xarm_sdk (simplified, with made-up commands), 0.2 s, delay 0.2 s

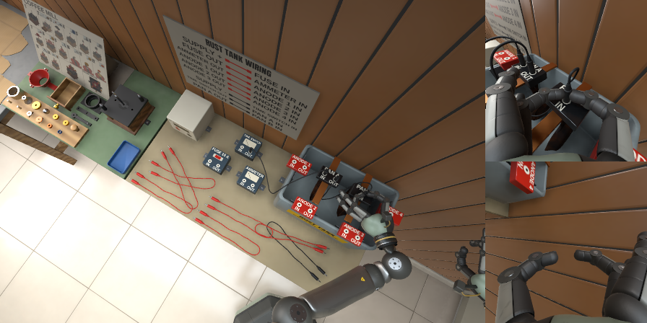R 673 -281 1120, 88 24 -40, 40 5 91, 22, tips 0 -21 129, 23 103 129, 0 19 131, -23 100 132. L 768 -14 1026, 86 41 -29, 43 -90 -1, 5, tips 0 14 129, 23 -78 145, 0 -9 131, -23 -78 145. Base. Camera 516 321 1969, 26 8 -96, 26 -96 -1
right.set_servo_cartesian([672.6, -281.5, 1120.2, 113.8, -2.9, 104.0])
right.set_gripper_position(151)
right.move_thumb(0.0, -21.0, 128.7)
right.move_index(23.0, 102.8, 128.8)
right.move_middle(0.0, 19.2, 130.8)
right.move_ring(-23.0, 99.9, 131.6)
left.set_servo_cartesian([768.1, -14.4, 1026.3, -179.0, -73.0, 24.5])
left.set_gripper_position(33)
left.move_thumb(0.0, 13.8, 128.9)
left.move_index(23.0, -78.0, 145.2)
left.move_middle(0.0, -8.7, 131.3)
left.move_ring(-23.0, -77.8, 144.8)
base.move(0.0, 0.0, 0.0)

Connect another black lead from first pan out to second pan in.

right.set_servo_cartesian([673.1, -281.6, 1119.9, 113.8, -2.9, 104.0])
right.set_gripper_position(150)
right.move_thumb(0.0, -21.4, 128.8)
right.move_index(23.0, 103.2, 128.4)
right.move_middle(0.0, 19.1, 130.9)
right.move_ring(-23.0, 103.2, 128.4)
left.set_servo_cartesian([768.4, -14.9, 1026.9, -177.9, -72.8, 23.5])
left.set_gripper_position(23)
left.move_thumb(0.0, 14.7, 128.8)
left.move_index(23.0, -77.8, 145.2)
left.move_middle(0.0, -8.8, 131.4)
left.move_ring(-23.0, -77.4, 145.0)
